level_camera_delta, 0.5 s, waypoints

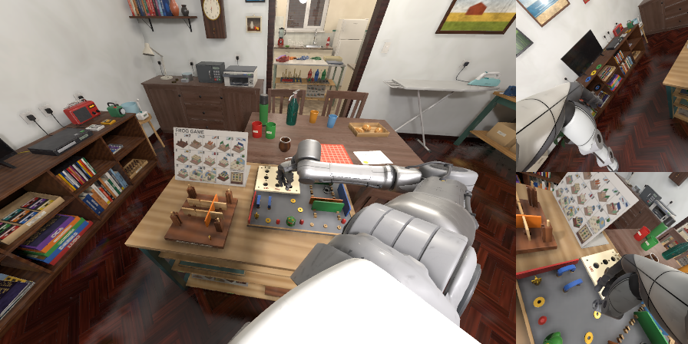R 122 559 529, 5 99 -15, -41 16 90, 14, tips 16 35 134, 26 66 136, 6 66 135, -11 44 71. L -512 227 -140, 0 100 0, 84 -1 -55, 104, tips 9 10 133, 25 -112 135, 6 -113 135, -11 -113 131. Base. Head -42 42. Camera 719, 0 67 74, 100 0 0

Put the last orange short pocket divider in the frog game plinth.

R695555507493559497501t500500500i500500500m500501500r500500501 L500500500 B500500500
